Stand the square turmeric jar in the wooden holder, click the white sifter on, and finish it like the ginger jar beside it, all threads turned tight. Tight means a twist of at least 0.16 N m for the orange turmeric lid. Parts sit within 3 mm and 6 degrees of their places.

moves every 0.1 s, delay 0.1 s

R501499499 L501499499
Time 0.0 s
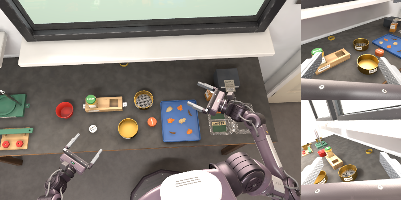C569 R549765360411508545546514588110e629753254 L435774303548525584584515448110e403699191

B501503498
B505510494
R499500499 B510519488
L496501500 B515528482
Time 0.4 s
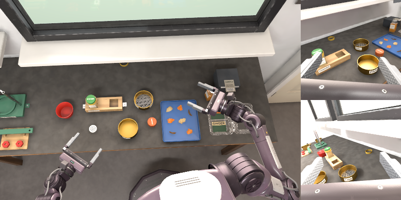C569 R548765360412508547548514587110e625753253 L433773305549525583583516446110e397699194

B519536477
B522543473
B526549469
B529553466
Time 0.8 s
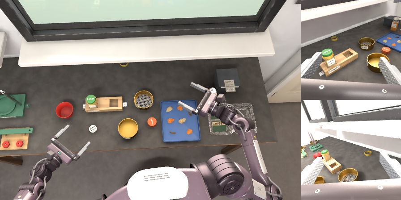C569 R537765360416508554555514583110e606753247 L417774315556525579578515440110e374700207

B530556465
B530557464
B531557463
B530556464
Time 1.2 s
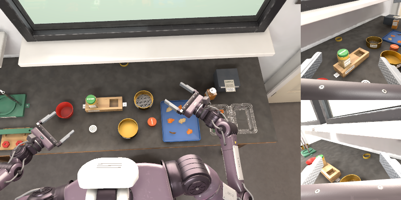C569 R524765361422508562563514577110e585753242 L401774328564525573572515432110e351700222

B528553467
B525547470
B522541474
B518535478
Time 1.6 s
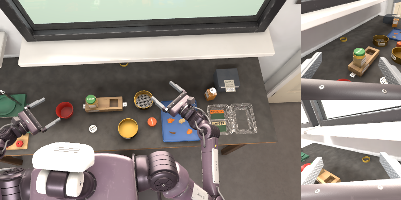C569 R510764364429508570571513570110e555753239 L384774345571525566564515425110e320699247

B513527483
B509517488
B504508495
hold
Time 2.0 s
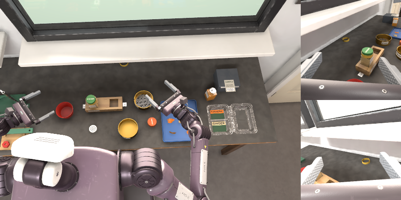C569 R506764365432508573573513567110e547753238 L380774350574525563561515422110e312699255

hold
hold
hold
hold
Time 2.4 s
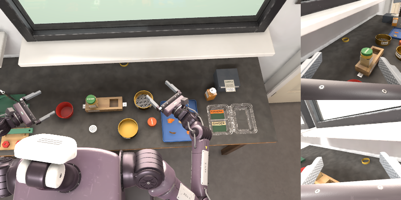C569 R507765365432508573573514567110e546753238 L380774350573525563561515422110e312699256

hold
hold
hold
R501500499
